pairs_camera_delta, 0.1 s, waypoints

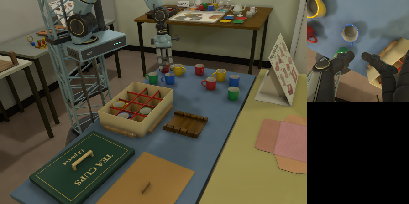R 59 -228 1540, 6 88 46, 10 46 -88, 16, tips 0 -21 176, 30 120 161, 0 19 178, -30 124 157. Base. Camera 767, -8 -85 -52

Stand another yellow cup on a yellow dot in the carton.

position x=+17 y=-12 z=+20 rotation rx=+0.5 ry=-1.1 rz=-1.0 grip=+1 thumb thumb_x=+0 thumb_y=+0 thumb_z=+0 index index_x=+0 index_y=+5 index_z=-4 middle middle_x=+0 middle_y=+1 middle_z=+0 ring ring_x=+0 ring_y=+0 ring_z=+0 | base forward=+0 left=+0 turn_left=+0.0
